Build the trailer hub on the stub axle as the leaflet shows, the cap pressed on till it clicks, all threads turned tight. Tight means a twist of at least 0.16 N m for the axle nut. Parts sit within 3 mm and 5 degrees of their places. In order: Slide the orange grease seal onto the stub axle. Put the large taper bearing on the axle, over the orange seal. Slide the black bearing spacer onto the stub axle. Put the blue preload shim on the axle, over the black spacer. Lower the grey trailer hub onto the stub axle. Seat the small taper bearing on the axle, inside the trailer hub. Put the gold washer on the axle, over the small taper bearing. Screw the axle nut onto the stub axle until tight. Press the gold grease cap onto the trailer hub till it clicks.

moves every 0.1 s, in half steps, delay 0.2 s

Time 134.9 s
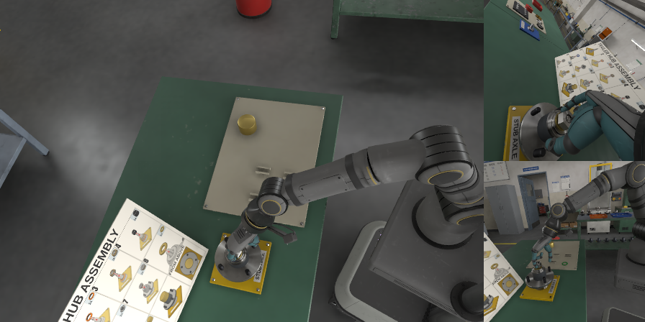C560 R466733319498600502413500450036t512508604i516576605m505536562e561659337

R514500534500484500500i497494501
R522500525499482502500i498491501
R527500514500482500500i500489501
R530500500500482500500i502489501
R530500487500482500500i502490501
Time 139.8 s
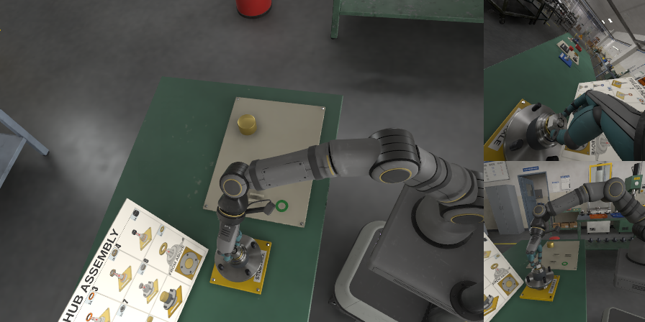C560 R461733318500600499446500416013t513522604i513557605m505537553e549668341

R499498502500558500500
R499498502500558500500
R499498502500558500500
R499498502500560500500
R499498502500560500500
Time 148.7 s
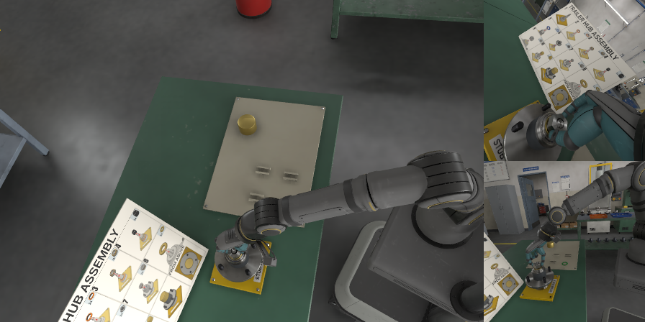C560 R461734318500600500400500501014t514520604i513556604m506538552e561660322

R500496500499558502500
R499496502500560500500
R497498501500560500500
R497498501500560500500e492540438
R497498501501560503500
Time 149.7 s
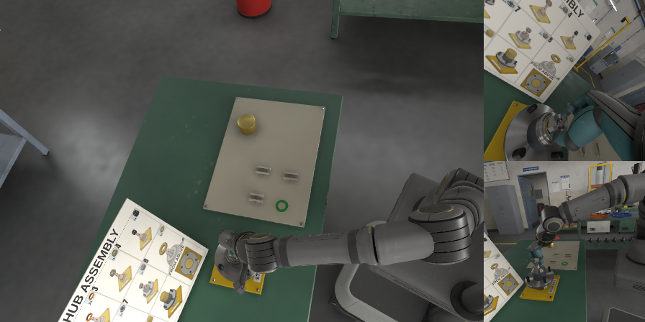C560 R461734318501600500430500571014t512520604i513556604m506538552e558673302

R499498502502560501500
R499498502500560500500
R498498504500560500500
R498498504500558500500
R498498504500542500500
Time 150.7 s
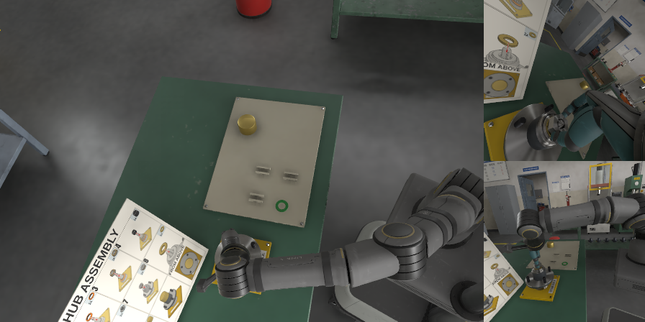C560 R462734318500600500485500599014t511520604i513556604m506538552e546687302

R499500502500500500500
hold
hold
hold
Rt504524492i503479492
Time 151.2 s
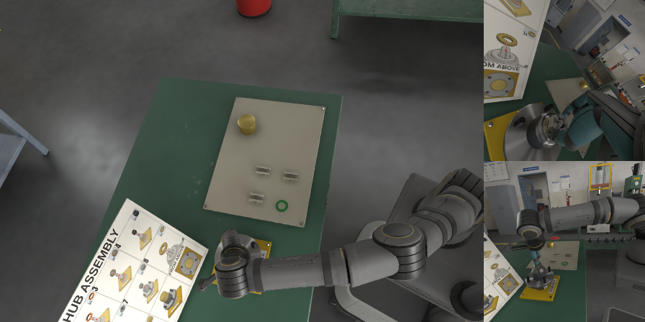C560 R462734318501600500485500599014t514520604i513556604m506538552e546687302

Rt500504499i500496499
Rt500499500i501500500
Rt500498500i501501500
Ri501501500
Rt500498500i500501500
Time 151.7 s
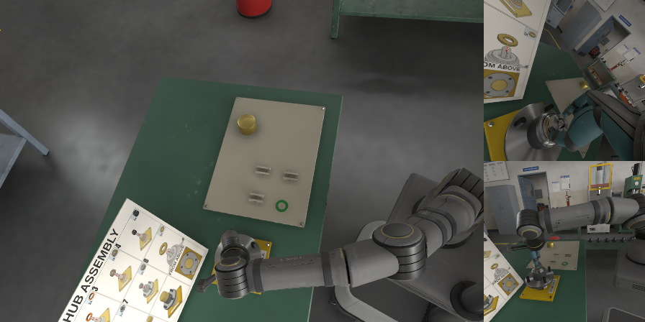C560 R462734317501600500485500599017t513518604i513558605m506538552e546687302

Rt500492500i500507500m500499503
Rt500493500i500509500m500499506
Rt500496500i500506500m500498506
Ri500502500m500500505
Rt500501500m500500504
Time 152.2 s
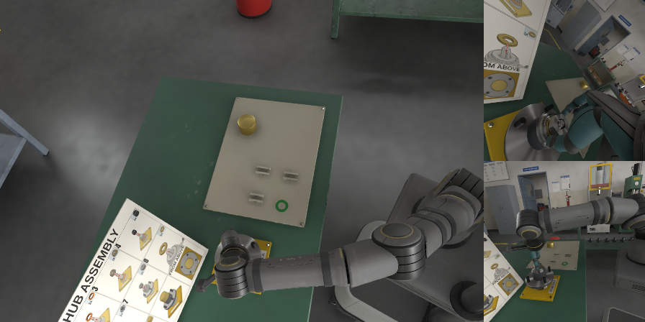C560 R461734318501600500485500599028t513511604i513567605m506536558e546687302

hold
Rm500500502
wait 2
R499496502499462502500
R497496503499424502500
R499496502499390502500
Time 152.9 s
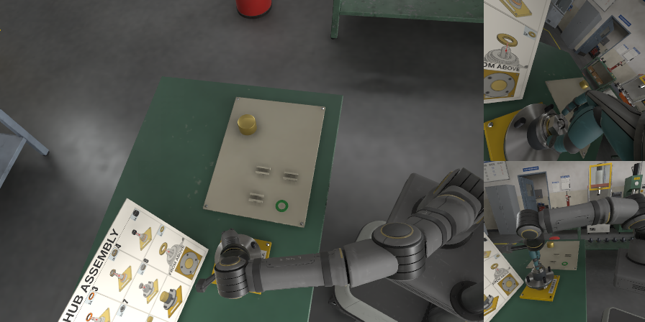C560 R461734318501600500485500599027t513512604i513567605m506536562e547686301

R502498501500376500500
R502500501502372501500
R502500501500372500500
R502500501499372502500
R500498500499372502500
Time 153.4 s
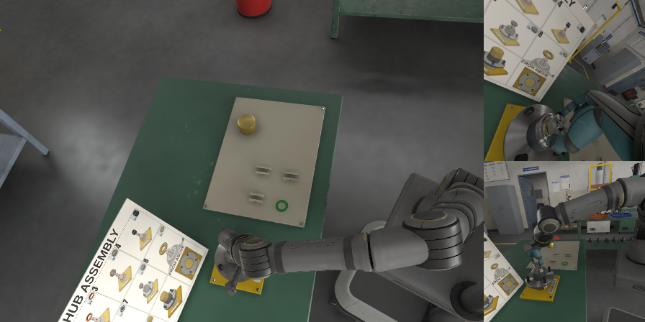C560 R461734318501600500422501563027t513512604i513567605m506536562e560667307

R500496500499372502500
R499492502498372504500
R498490504498372504500
R497490503496378505500
R497490503496410505500
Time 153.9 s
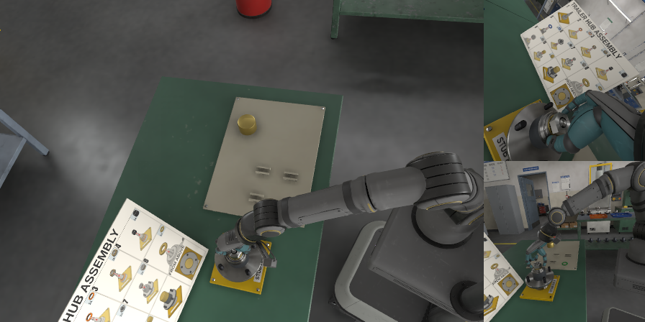C560 R462735317502600501402502481027t513512604i513567605m506536562e559660331

R497494503495446502500
hold
hold
hold
hold
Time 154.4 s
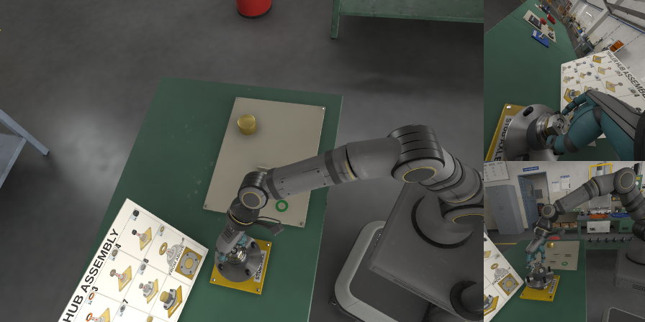C560 R461733317500600500422500437027t513512604i513567605m506536562e554663339

Rt500505500i500495500
Rt500511500i500489500
Rt500512500i500489500
Rt500510500i500490500
Rt500505499i500495499
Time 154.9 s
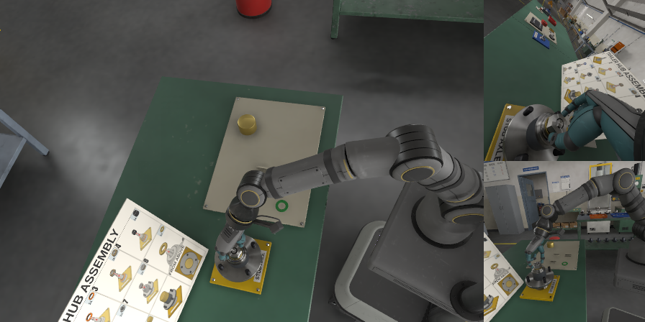C560 R461734318500600500423500437016t513519604i513559605m506536562e554663339

Rt502521493i503480492m500500498
Rt504535484i506467483m500500497
Rt504538482i506465481
Rt504540480i507463480m500500497
hold
Rm500500497
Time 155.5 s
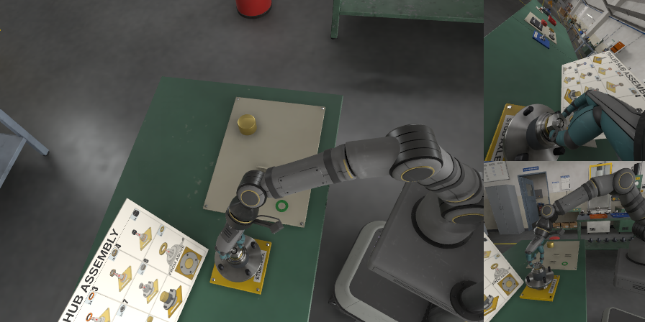C560 R461734318500600500423500437013t513521604i513557605m506536559e554663339

Ri507463479
hold
Rm500500498
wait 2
R500498500500518500500m500501498
R500498500500536500500
R500498500500552500500
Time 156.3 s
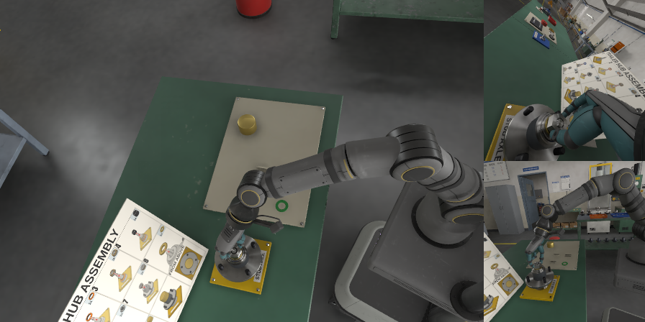C560 R461734318500600500423500437013t513521604i513557605m506537554e554663339

R499498502500560500500
R499498502500562500500
R499498502500562500500
R499500502500560500500e518496442
R498500504500560500500
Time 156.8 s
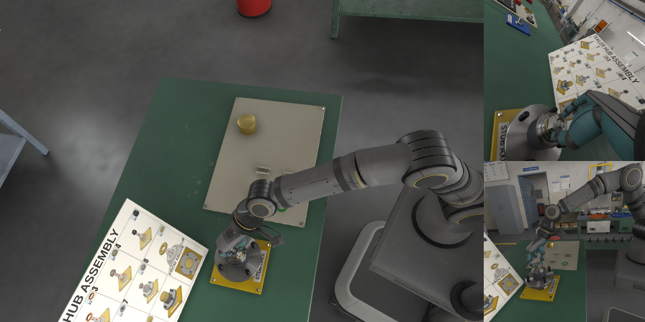C560 R461734317501600500406501467013t510521604i513557605m506537553e559660332

R498500504502560501500
R498500504502562501500
R498500504502562501500t510539480
R498498504501562503500
R497498503501560503500
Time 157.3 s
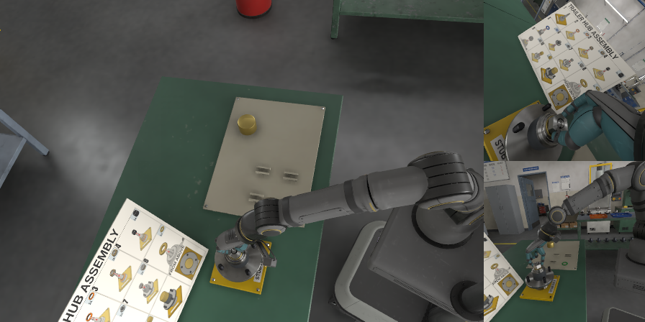C560 R461734317501600500400501508013t510521604i513556605m506537553e561661320

R497498501499560502500
R497498501500560500500
R497498501500562500500
R497500501502562501500
R497500501502562501500
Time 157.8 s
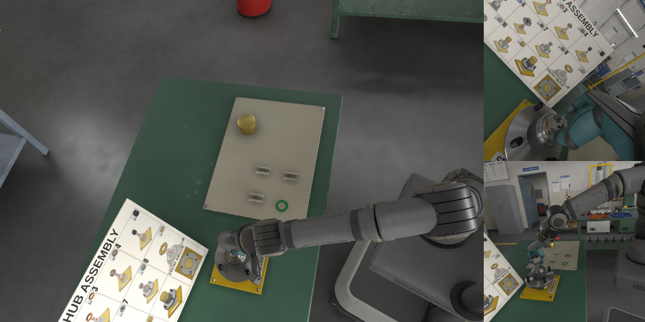C560 R461734318500600499412500547014t511520604i513556605m506537553e561666309

R497498503502560501500i507464480
R497498503500560500500
R498500504500560500500
R498500504500562500500
R498500504500562500500
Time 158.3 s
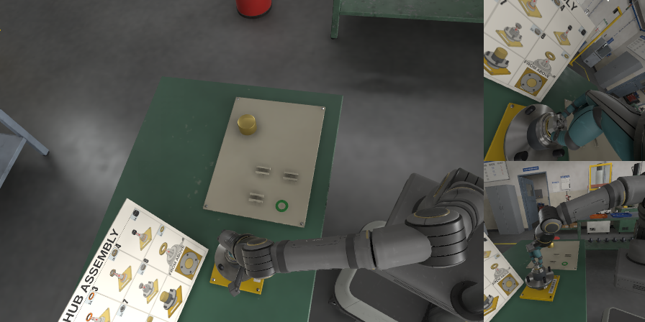C560 R461733318500600500438500578014t511520604i513556605m506537553e557674302

R497498503500560500500
R498498504500560500500
R498500504500558500500
R498500504500542500500t510540479
hold
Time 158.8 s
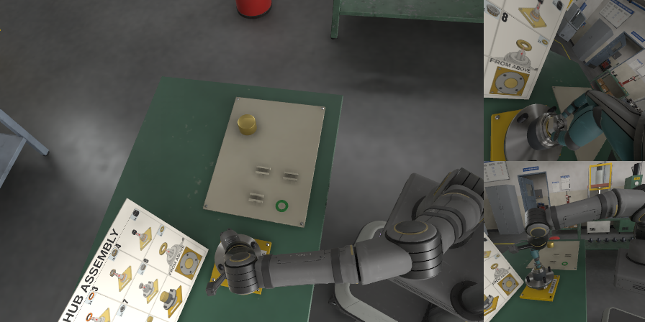C560 R461733317500600500474500597014t510521604i513556605m506537553e548684301

hold
hold
hold
R499500502
hold
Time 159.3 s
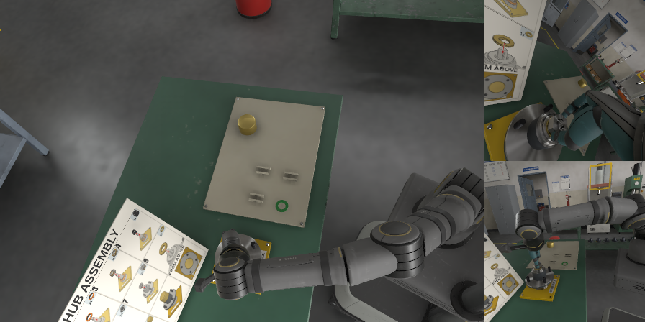C560 R462734317499600500488500599013t510521604i513556605m506537553e545687303

hold
hold
Rt509535484i506468485
Rt504516496i502485496
Rt500499500i500501500
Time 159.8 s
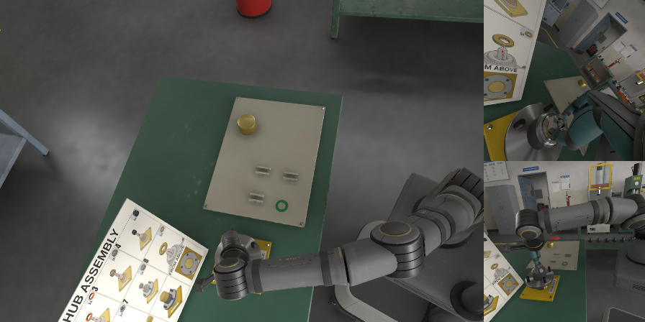C560 R462734317499600500488500599013t511521604i513557605m506537553e545687302

R498500504
Rt500499500i500501500
Rt500498500i500501500
Rt500496500i500504500
Rt501491500i500509500m500499504
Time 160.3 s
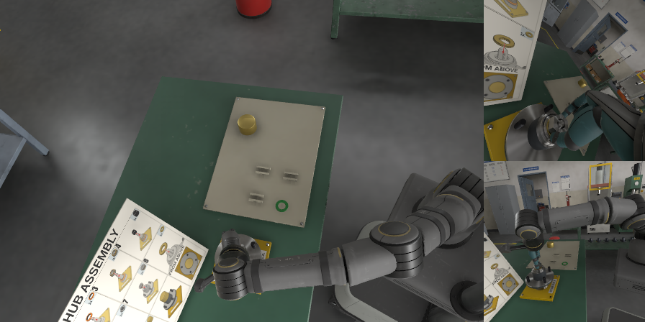C560 R461734317500600500488500599018t511518604i512560605m506537553e545687303

Rt502493500i501507500m500500505
Rt502497500i501503500m500500505
Rt501500500m500500505
Rm500500504
Rt500501500m500500503
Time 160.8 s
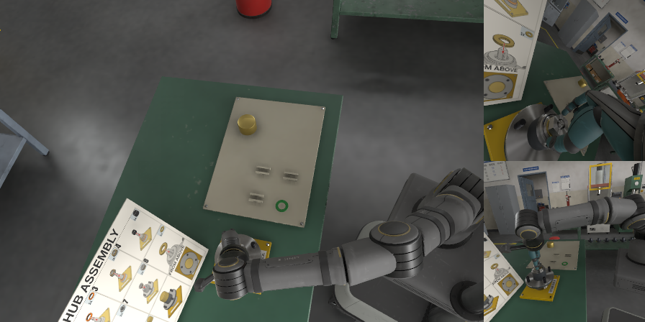C560 R461734317500600500488500599028t512511604i513567605m506537559e545687303

hold
hold
R498498504500468500500
R498498504500436500500
R499498502500408500500
R502498501500398500500
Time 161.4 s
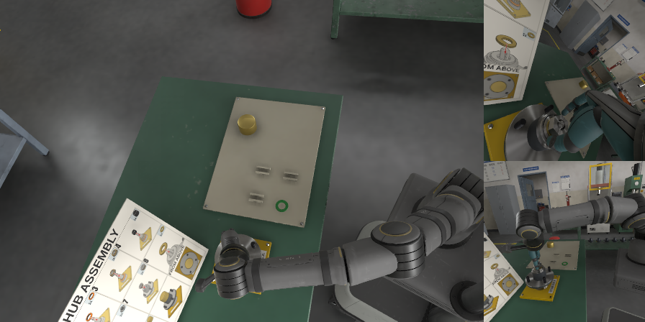C560 R461734318500600500476500597027t513512604i513567605m506537562e548684301

R502500501500394500500
R502500501500392500500
R500498500500392500500
R500498500500398500500
R500496500499426502500
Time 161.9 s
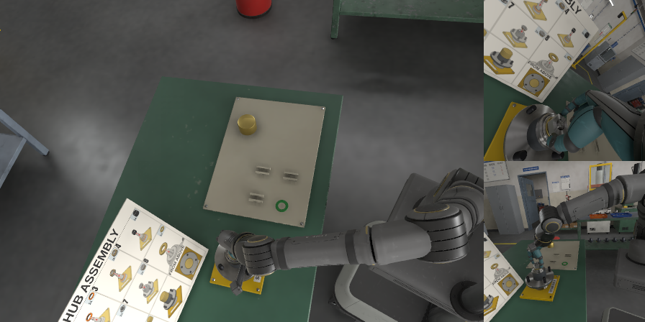C560 R461734318501600500418501558027t513512604i513567605m506537562e560667307

R499496502499456502500
R499496502499482502500
hold
hold
hold
